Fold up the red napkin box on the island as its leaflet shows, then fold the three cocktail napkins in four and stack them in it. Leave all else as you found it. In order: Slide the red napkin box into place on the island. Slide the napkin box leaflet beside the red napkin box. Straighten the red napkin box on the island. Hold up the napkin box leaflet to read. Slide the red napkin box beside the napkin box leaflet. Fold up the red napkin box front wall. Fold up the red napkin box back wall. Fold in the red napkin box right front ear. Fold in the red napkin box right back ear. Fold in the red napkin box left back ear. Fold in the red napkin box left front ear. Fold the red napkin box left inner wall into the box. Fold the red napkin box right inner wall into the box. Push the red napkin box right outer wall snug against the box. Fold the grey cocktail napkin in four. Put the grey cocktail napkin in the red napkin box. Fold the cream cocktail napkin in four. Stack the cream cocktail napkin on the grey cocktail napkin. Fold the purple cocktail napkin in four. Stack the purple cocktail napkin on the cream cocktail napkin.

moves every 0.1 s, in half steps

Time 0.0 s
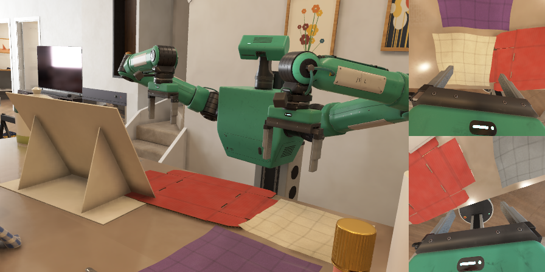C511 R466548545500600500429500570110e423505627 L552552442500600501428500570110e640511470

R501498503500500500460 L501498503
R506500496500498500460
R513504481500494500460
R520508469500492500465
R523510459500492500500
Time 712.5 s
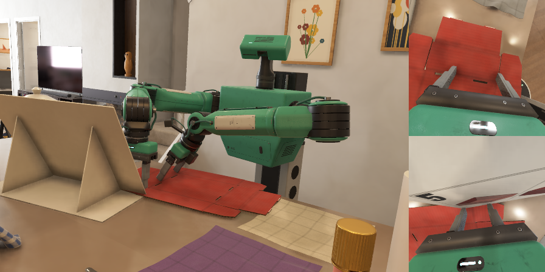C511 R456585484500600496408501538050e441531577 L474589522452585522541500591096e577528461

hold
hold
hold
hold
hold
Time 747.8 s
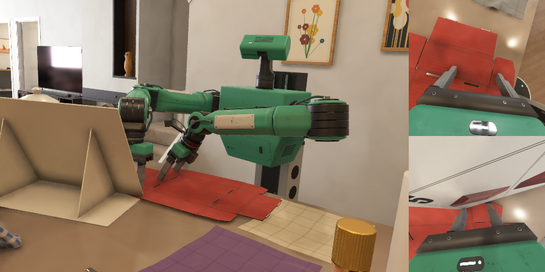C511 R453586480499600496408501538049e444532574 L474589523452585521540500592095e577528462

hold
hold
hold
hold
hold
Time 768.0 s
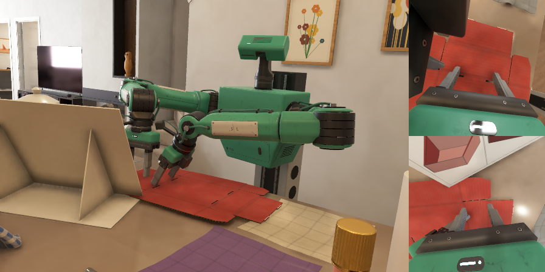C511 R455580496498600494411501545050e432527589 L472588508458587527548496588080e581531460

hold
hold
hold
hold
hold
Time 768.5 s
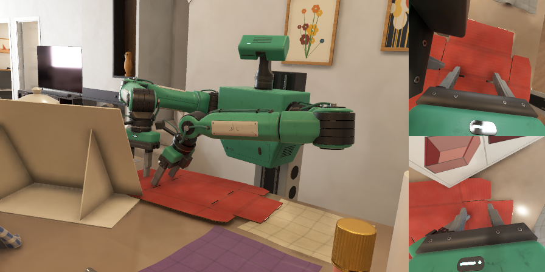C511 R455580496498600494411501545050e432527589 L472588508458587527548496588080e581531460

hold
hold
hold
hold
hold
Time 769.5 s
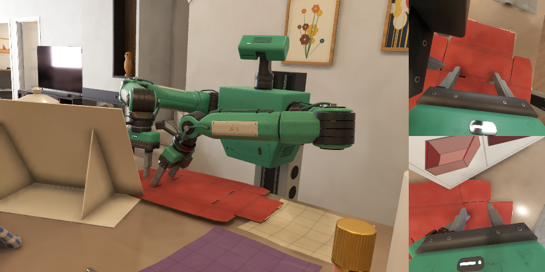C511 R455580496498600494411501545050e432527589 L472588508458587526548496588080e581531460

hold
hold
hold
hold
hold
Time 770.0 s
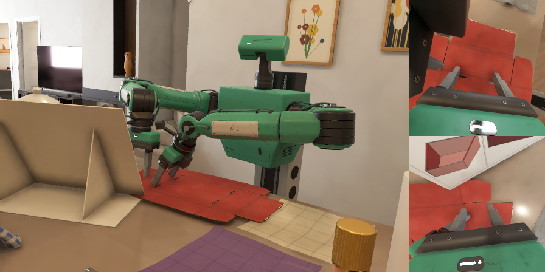C511 R455581496498600494411501545050e432527589 L472588507458587526548496588080e581531460

hold
hold
hold
hold
hold
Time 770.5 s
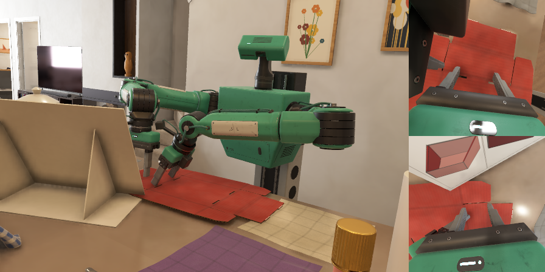C511 R455581496498600494411501545050e432527589 L472588508458587526548496588080e581531460

hold
hold
hold
hold
hold
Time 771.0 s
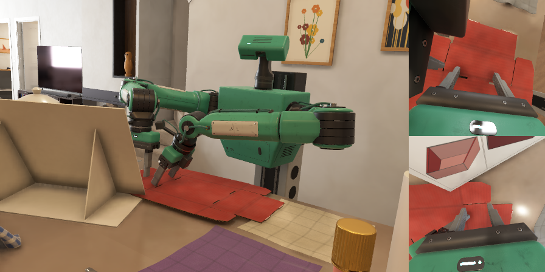C511 R455581496498600494411501545050e432527589 L472588508458587526548496588080e581531460

hold
hold
hold
hold
L503500503500502500500
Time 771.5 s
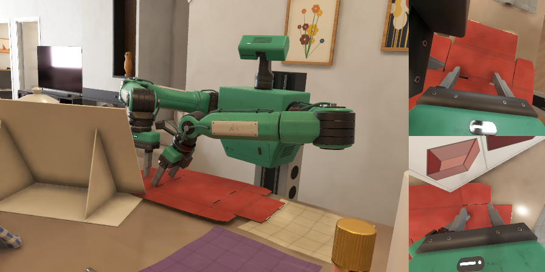C511 R455581496498600494411501545050e432527589 L472588508458587526548496588080e581531460

L506500506497502501500
L508500507497502503500
L509500505499504504500
L507498505
L507498505499502502500
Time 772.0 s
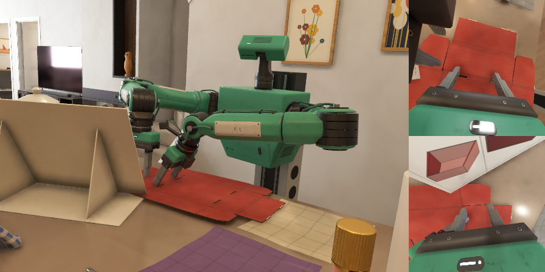C511 R455581496498600494411501545050e432527589 L474588508456586526550499587080e583531460

L504500506
hold
L501500503
hold
hold
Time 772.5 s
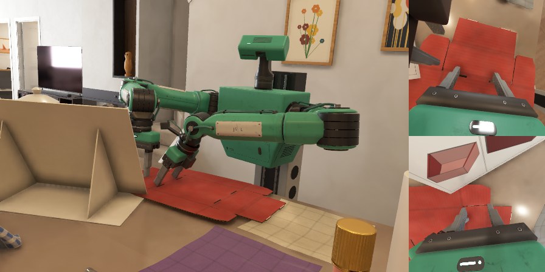C511 R455580496498600494411501545050e432527589 L474589509456586526550500586080e583531460

hold
hold
L499502504
hold
hold
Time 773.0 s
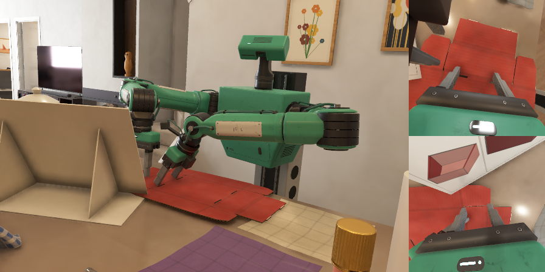C511 R455580496498600494411501545050e432527589 L474589509456586526550500587080e583531460

L499502504500502500500
L499506504
L501512503
L501518503
L499522502
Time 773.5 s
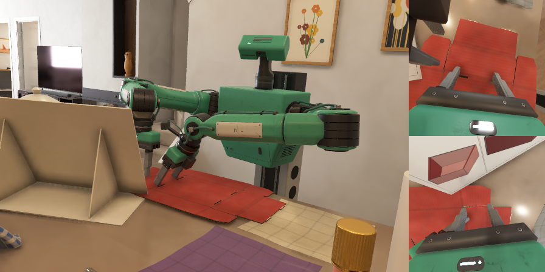C511 R456580496498600494411501545050e432527589 L474589509455586526551500586080e584532460

L499522502
hold
hold
hold
L499526502
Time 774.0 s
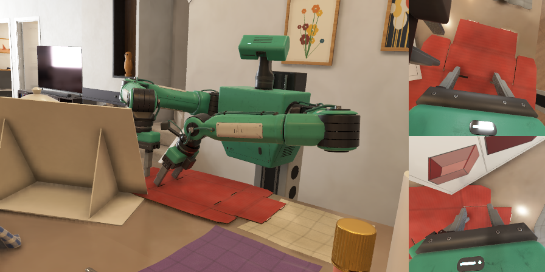C511 R456580496498600494411501545050e432527589 L474589509455585527551500586080e584532459

hold
L499528502
hold
hold
hold
hold
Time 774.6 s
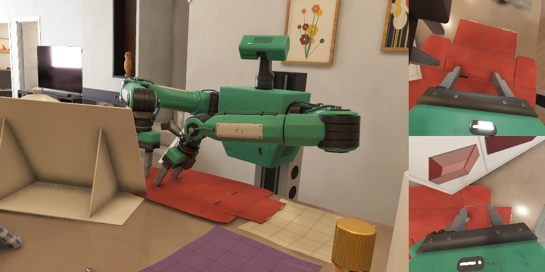C511 R456580496497600494411501545050e432527589 L474589509455585527551500586080e584532459

hold
hold
hold
hold
hold
hold
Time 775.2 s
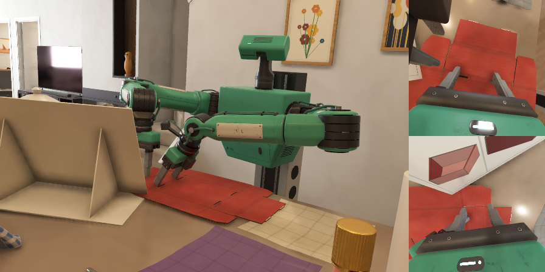C511 R456580496498600494411501545050e432527589 L474589509455585527551500586080e584532459

hold
hold
hold
hold
hold
hold
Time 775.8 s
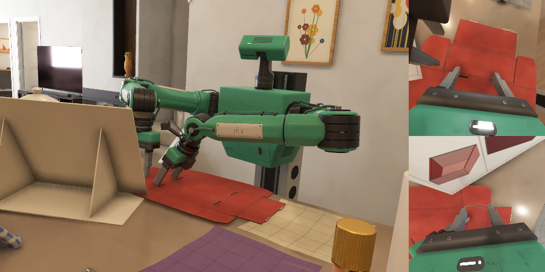C511 R456580496498600494411501545050e432527589 L474589509455585527551500586080e584532459

hold
hold
hold
hold
hold
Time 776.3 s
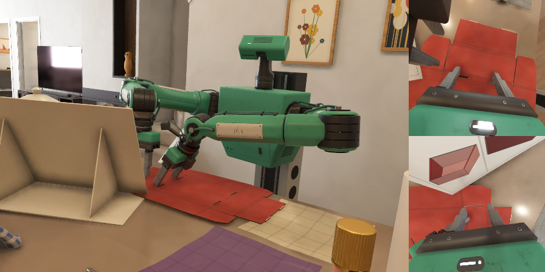C511 R456580496498600494411501545050e432527589 L474589509455585527551500586080e584532459

hold
hold
hold
hold
hold
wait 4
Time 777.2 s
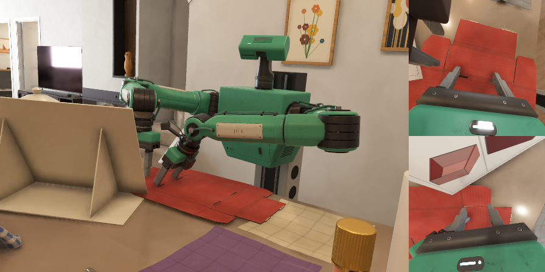C511 R456580496498600494411501545050e432527589 L474589509455585527552500586080e584532459

hold
L501528503
hold
hold
hold
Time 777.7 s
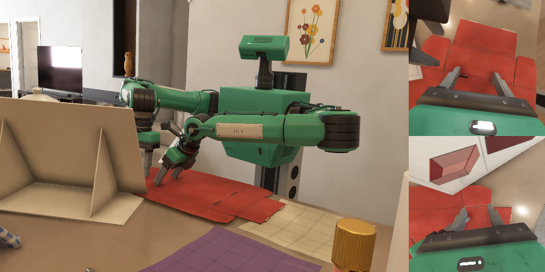C511 R456580496498600494411501545050e432527589 L474589509455585527552500586080e584532459

hold
hold
hold
hold
hold
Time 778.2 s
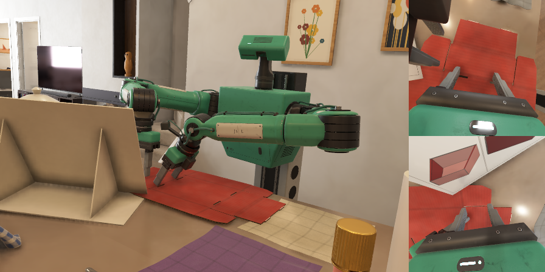C511 R456580496498600494411501545050e432527589 L474589509455585527552500586080e584532459

hold
hold
hold
hold
hold
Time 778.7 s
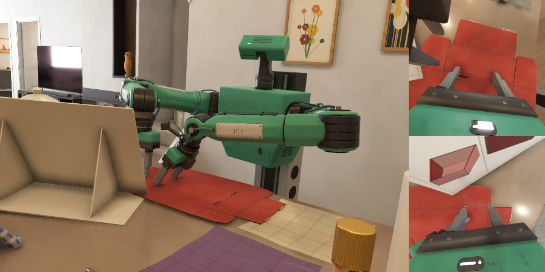C511 R456580496498600494411501545050e432527589 L474589509455585527552500586080e584532459

hold
hold
hold
hold
hold
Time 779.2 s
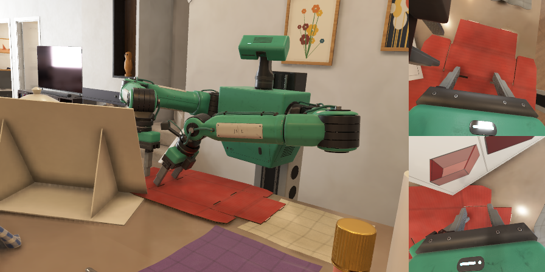C511 R456580496498600494411501545050e432527589 L474589509455585527551500586080e584532459

hold
hold
hold
hold
hold
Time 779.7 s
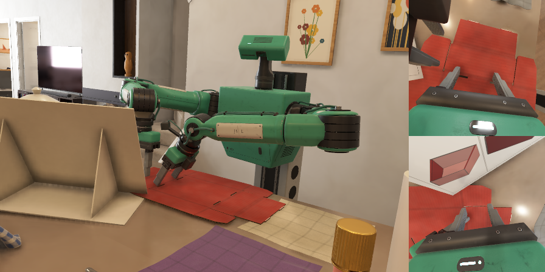C511 R456580496498600494411501545050e432527589 L474589509455585527552500586080e584532459

hold
hold
hold
hold
hold
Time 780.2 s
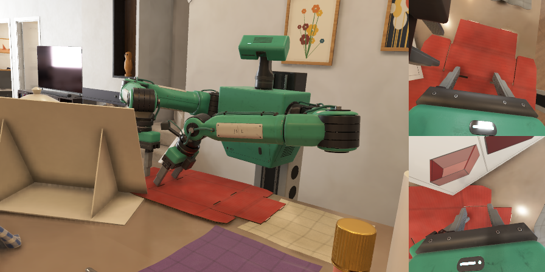C511 R456580496498600494411501545050e432527589 L474589509455585527552500586080e584532459

hold
hold
hold
hold
hold
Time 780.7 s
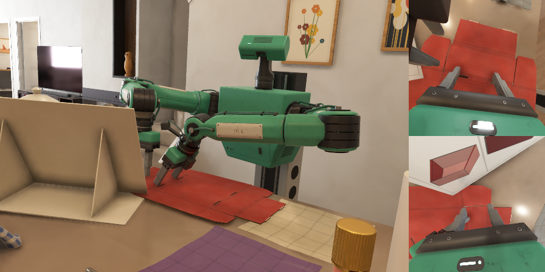C511 R456580496498600494411501545050e432527589 L474589509455585527551500586080e584532459

hold
hold
hold
hold
hold
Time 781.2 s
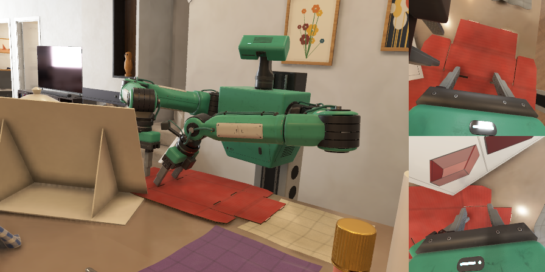C511 R456580496498600494411501545050e432527589 L474589509455585527551500586080e584532459

hold
hold
hold
hold
R500500500500494500500
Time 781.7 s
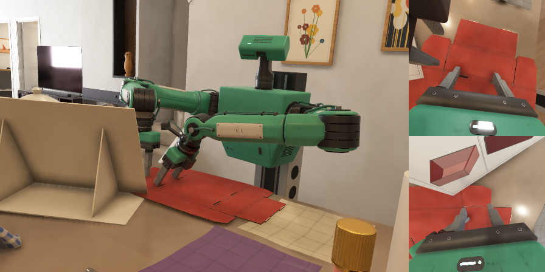C511 R456580496498600494411501545050e432527589 L474589509455585527551500586080e584532459

R503500499499486502500
R504502499499484502500
R504502499500484500500
R500500500500490500500
hold
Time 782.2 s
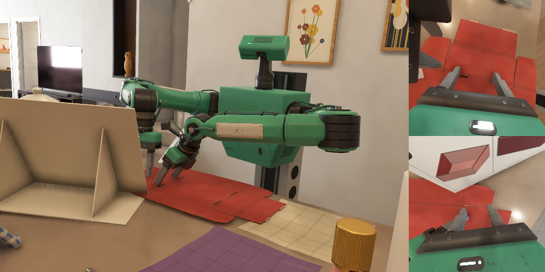C511 R456581496498600493406500534050e432527589 L474589509455585527551500586080e584532459

hold
hold
hold
hold
R498502499
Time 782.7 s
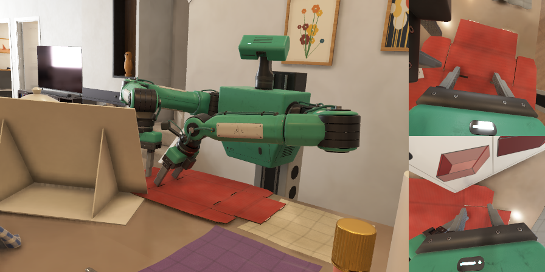C511 R456580496497600493406500534050e432527589 L474589509455585527551500586080e584532459

hold
hold
hold
L499530504
L499532510
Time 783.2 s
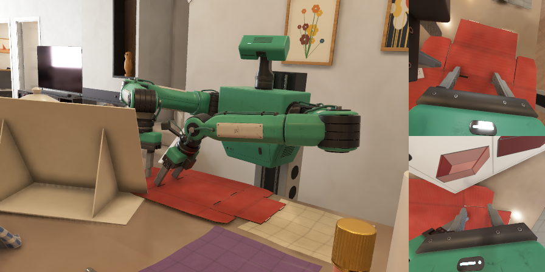C511 R456581496497600493406500534050e432527589 L474589509455585527551500586080e584532459

L495532520
L494534528
L494536534
L495536537499500497503
L493538538499500497503
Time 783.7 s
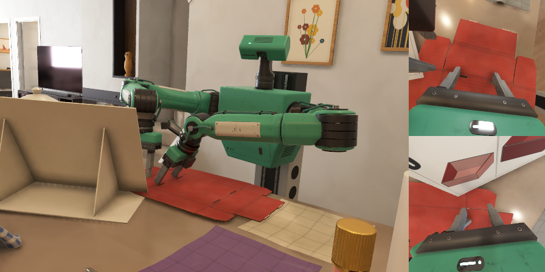C511 R457581495497600493406500534050e432527588 L473589512455585526551500586079e582532460

L494538536
L493538538
L493538538
L494538536
L497500503500500500500
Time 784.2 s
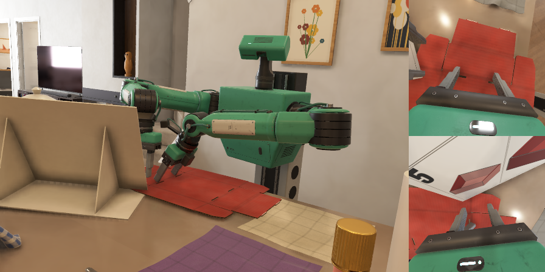C511 R456581495497600493406500534050e432527589 L473589517455586526550500586080e579531461

hold
hold
hold
hold
hold
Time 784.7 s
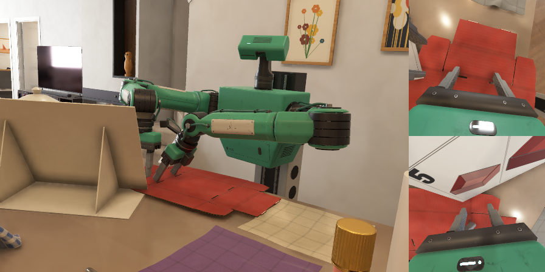C511 R456581495497600493406500534050e432527589 L472589517455585526550500586082e579531461

hold
hold
hold
hold
hold
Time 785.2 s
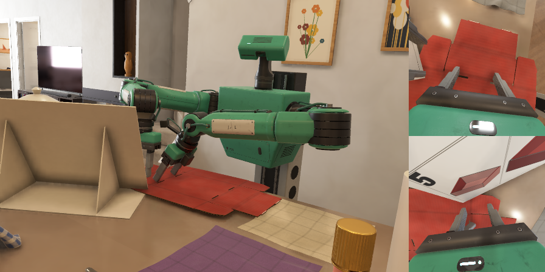C511 R456581495497600493406500534050e432527589 L472589517455585526550500586082e579531461

hold
hold
hold
hold
hold
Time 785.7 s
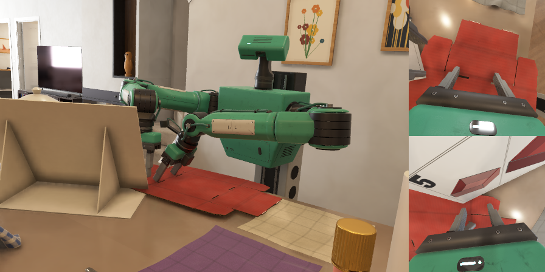C511 R456581495497600493406500534050e432527589 L472589517455585526550500587082e579531461

hold
hold
hold
hold
hold
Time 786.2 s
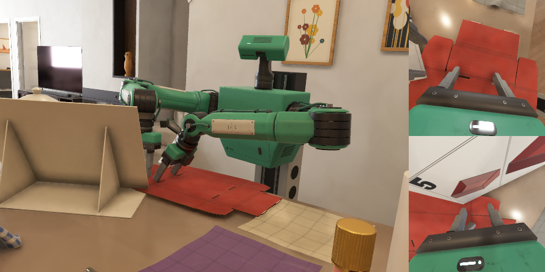C511 R456581495497600493406500534050e432527589 L472589517455585526550500587082e579531461

hold
hold
hold
hold
hold
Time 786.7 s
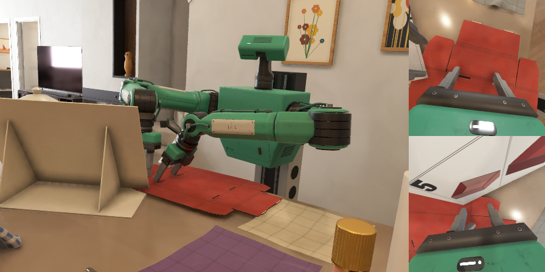C511 R456581495497600493406500534050e432527589 L472589517455585526550500587082e579531461

hold
hold
L499502502500500500497
hold
hold
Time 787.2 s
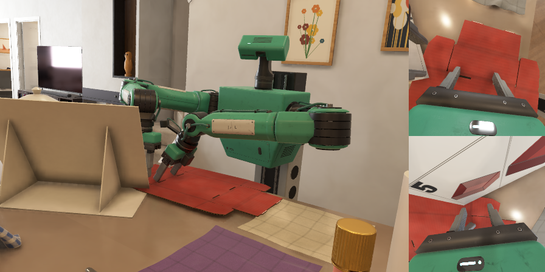C511 R456581495497600493406500534050e432527589 L472589516455585526550500587079e579531461

hold
hold
hold
hold
hold
hold
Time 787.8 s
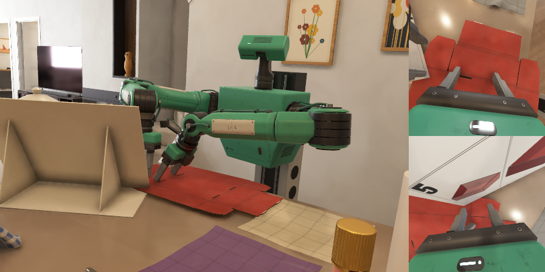C511 R456581495497600493406500534050e432527589 L472589516455585526550500587079e579531461

hold
hold
hold
hold
hold
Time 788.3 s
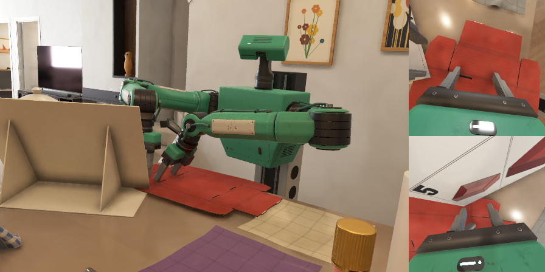C511 R456581495497600493406500534050e432527589 L472589516455585526550500587079e579531461

hold
R500500489
R500500477
R500500470
R501498473
